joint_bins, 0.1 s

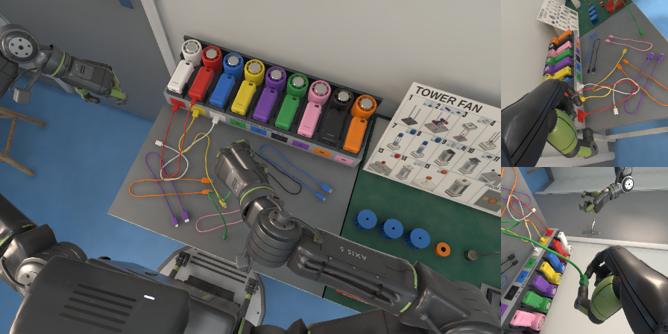R joints 131 47 -84 133 86 -61 3, 375 -58 351, 74 -8 -67, 14 99 4, 4, tips 18 34 106, 18 62 108, 7 45 63, -10 43 56, -22 42 51. L joints 119 73 -103 92 129 -82 -53, 431 337 222, 0 -1 -100, -28 96 -1, 26, tips 16 -19 106, 16 -75 107, 6 -44 74, -10 -40 66, -21 -39 59. Torso joints 332. Base. Camera 167 -133 951, 30 10 -95, 35 -94 1

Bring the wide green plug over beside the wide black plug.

122 134 137 121 148 137 92 0 128 128 128 128 128 128 128 128 128 128 128 128 128 128 128 128 128 128 128 128 128 128 68 128 128 128 128 128 128 128 128 128 128 128 128 128 128 128 128 128 128 128
